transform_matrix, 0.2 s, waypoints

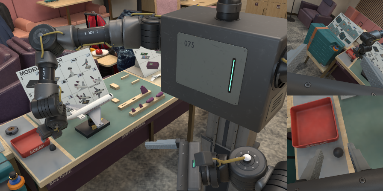R 413 -558 78, 0 -59 -81, -100 0 0, 50. L 440 55 346, 51 -84 -19, -78 -55 30, 110. Base. Camera 728 345 787, -60 -61 -52, -70 72 -3
right matrix: 0.001 -1.000 0.005 0.413 -0.808 -0.004 -0.589 -0.558 0.589 -0.003 -0.808 0.078; gripper: 0.050
left matrix: 0.353 -0.781 0.515 0.440 0.006 -0.548 -0.836 0.055 0.936 0.298 -0.189 0.346; gripper: 0.110
base: 0.000 0.000 0.000

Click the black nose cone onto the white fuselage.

right matrix: 0.002 -1.000 0.005 0.413 -0.808 -0.005 -0.589 -0.561 0.589 -0.003 -0.808 0.056
